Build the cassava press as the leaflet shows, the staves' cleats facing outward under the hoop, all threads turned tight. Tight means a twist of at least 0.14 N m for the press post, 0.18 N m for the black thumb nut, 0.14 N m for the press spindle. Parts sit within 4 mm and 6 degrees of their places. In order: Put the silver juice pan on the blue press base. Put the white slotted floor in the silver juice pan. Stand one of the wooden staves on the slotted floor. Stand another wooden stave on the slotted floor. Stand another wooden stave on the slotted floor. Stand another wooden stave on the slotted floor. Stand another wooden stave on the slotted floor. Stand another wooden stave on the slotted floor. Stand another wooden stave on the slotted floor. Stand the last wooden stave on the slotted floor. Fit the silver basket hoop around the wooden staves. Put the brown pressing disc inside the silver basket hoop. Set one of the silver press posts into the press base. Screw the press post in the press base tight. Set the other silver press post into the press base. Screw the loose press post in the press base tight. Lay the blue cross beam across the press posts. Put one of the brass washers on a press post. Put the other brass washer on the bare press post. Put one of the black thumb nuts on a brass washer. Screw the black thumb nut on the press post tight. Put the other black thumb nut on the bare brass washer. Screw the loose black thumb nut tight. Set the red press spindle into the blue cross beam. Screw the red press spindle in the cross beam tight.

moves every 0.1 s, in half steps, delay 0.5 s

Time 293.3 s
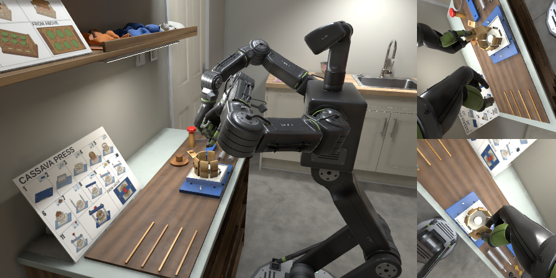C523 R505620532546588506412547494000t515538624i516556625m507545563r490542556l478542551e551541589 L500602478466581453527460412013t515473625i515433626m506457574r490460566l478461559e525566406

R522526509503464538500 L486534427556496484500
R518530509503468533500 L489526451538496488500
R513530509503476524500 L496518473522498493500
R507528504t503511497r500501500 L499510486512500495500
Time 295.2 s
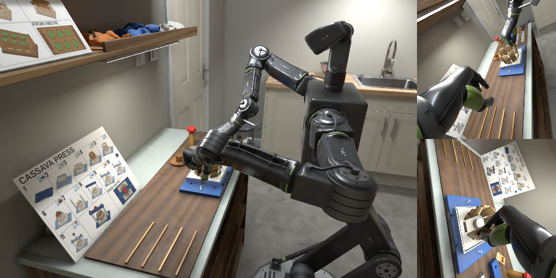C523 R513638536487597518414498449000t516538624i516556625m507545563r490543556l478542550e556549603 L495612448491597524534526409013t515473625i515433626m506457574r490460566l478461559e569578376

hold
R503500504501498503500
R502504505505498507500 L504498502
R503508504505498507500
R502508501503500504500
R502506501
R504506502e495500493
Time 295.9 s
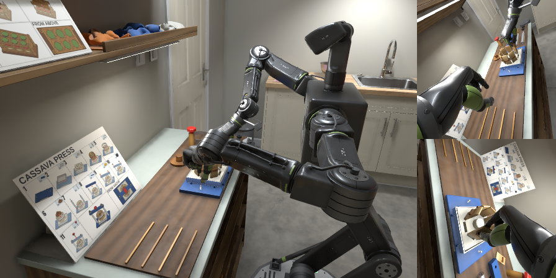C523 R513638536486597518414497449000t516538624i516556625m507545563r490543556l478542550e556549603 L495612449491597524534526409013t515473625i515433626m506457574r490460566l478461559e569578376

R504508502
R504506497
R505504496
R502502501495500497500
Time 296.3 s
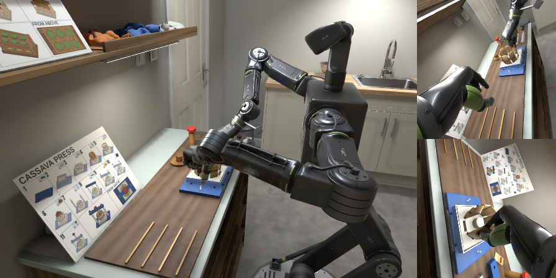C523 R512640537483596521414496449000t516538624i516556625m507545563r490543556l478542550e555551603 L495612449491597524534526409013t515473625i515433626m506457574r490460566l478461559e569578376

R498500508489500494500t501511496
R497500514486500493500
R497502514486500493500
R495504513486500493500
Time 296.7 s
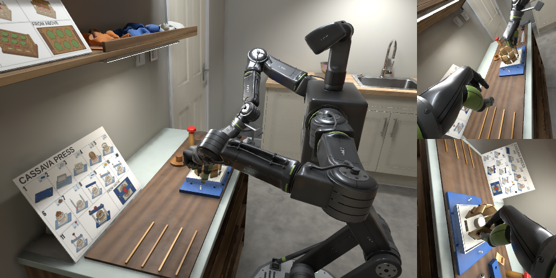C523 R513642536483596521414496449000t516538624i516556625m507545563r490543556l478542550e554552602 L495612449491597524534526409013t515473625i515433626m506457574r490460566l478461559e569578376

R496504512488500493500e516518526
R496504512488500493500e516520529
R496504512488500493500e516520526
R495504509492500494500e507512513
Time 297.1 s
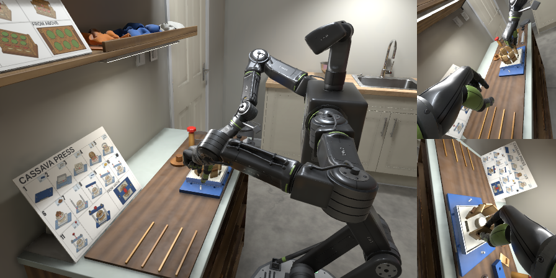C523 R512643538488598512414496449000t516538624i516556625m507545563r490543556l478542550e557554607 L495612449491597524534526409013t515473625i515433626m506457574r490460566l478461559e569578376

R498506504498500495500
R500506500
hold
hold
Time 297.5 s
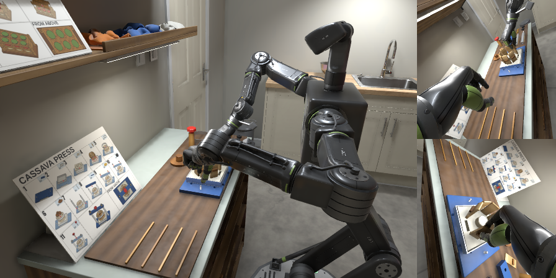C523 R511644539493600503414496449000t516538624i516556625m507545563r490543556l478542550e560557613 L495612449491597524534526409013t515473625i515433626m506457574r490460566l478461559e569578376

hold
Rt501508497i501491497
Rt500503499i500497499
R502500501t500499500i500501500
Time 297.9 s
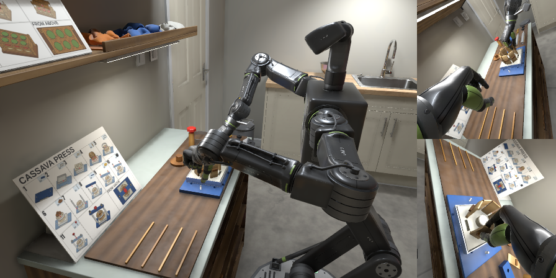C523 R510645540496600502414497449000t516538624i516556625m507545563r490543556l478542550e560558613 L495612449491597524534526409013t515473625i515433626m506457574r490460566l478461559e569578376

Rt500497500i500503500
Rt500495500i500505500
R502496501t500498500i500502500m500500502r500499502l500499501
R502480501t500493500i499508500m500498503r500498504l500498504
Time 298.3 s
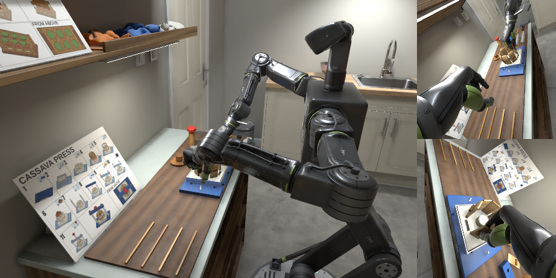C523 R510645540495600502414497449000t515537624i516556625m507545563r490543556l478542550e560558613 L495612449491597524534526409013t515473625i515433626m506457574r490460566l478461559e569578376

R502462501i499506500m500499503r500499503l500499503
R499446506t500492500i499509500m500498505r500498506l501499505
R493436517t500494500m499500507r500499505e528462510
R481434540r500499505l501500502e539478525
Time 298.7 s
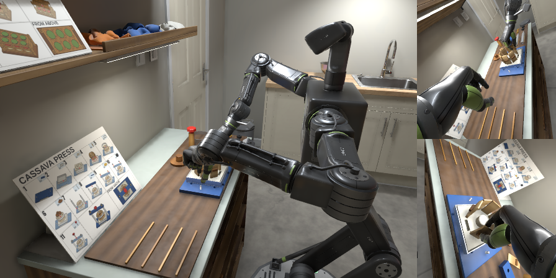C523 R510645540496600503414498450004t515534624i516559625m507545563r490543556l478542551e559558613 L495612449491597524534526409013t515473625i515433626m506457574r490460566l478461559e569578376

R468440560499500497500m500501504r500500502l500500502e544488532
R458454575497502496500m500500502r500500502e540504532
R453466581m500500502l500500502e532520533
R451484585
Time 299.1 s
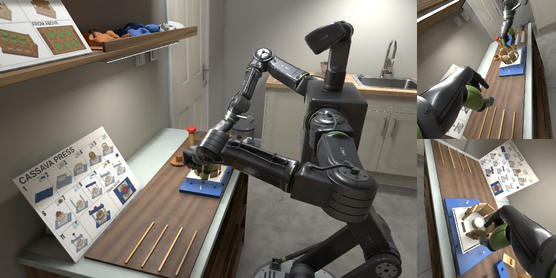C523 R510637541495600503414497449014t515526624i515568626m507543568r490541561l478540555e562553612 L495612449491597524534526409013t515473625i515433626m506457574r490460566l478461559e569578376

R449494588499502497500
R451498589l501499501
R452500588
R454514584500502500500
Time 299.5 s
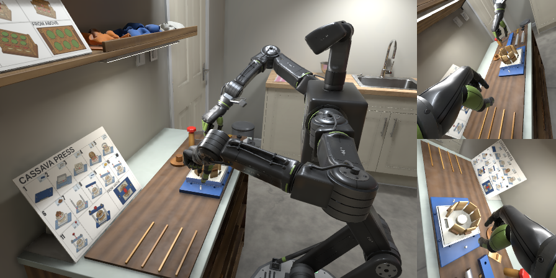C523 R502626554497600502413498450018t515524624i515570626m506543573r490540565l478540558e571550619 L495612449491597524534526409013t515473625i515433626m506457574r490460566l478461559e569578376

R457532577498502499500
R464554565e479544498
R472574553501500498500e476548494
R478586542e477552492
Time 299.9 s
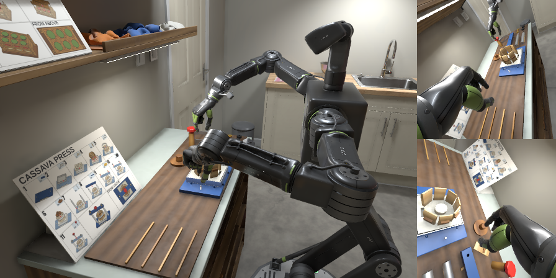C523 R491625572499600501413500451018t515524624i515570626m506543574r490540566l479539559e574556624 L495612449491597524534526409013t515473625i515433626m506457574r490460566l478461559e569578376

R482586534e480554492
R488564523e486542493
R494538515e489528494
R498516508
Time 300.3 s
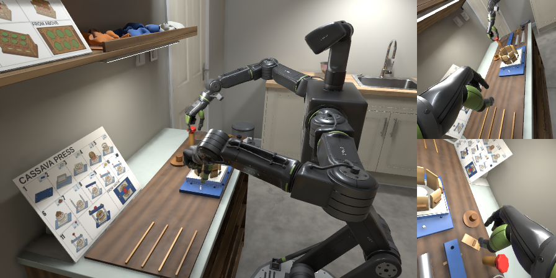C523 R482634587501600500412500452018t515524624i515570626m506543574r490540566l479539559e572565625 L495612449491597524534526409013t515473625i515433626m506457574r490460566l478461559e569578376

R500510504500502500500
hold
R502500501
hold
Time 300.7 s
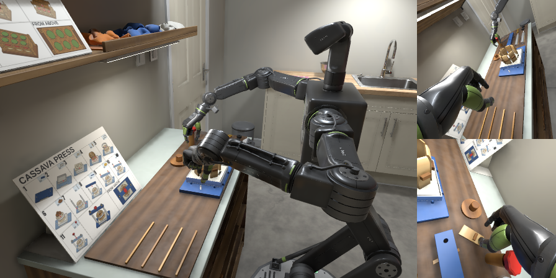C523 R478650593501600500412501452018t515524624i515570626m506543574r490540566l479539559e567576623 L495612449491597524534526409013t515473625i515433626m506457574r490460566l478461559e569578376

hold
hold
R502518501
R502540501499500502500
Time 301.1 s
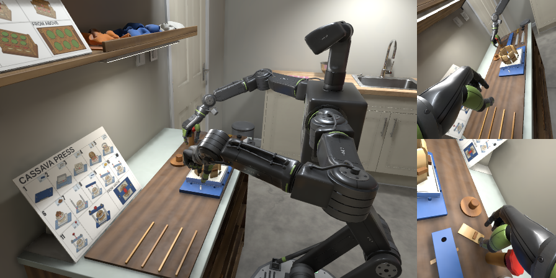C523 R477652594501600500412501452018t515524624i515570626m506543574r490540566l479539559e567578623 L495612449491597524534526409013t515473625i515433626m506457574r490460566l478461559e569578376

R504548502
R503542504
R502532501
R504526500t500504500i500494500
R502516501
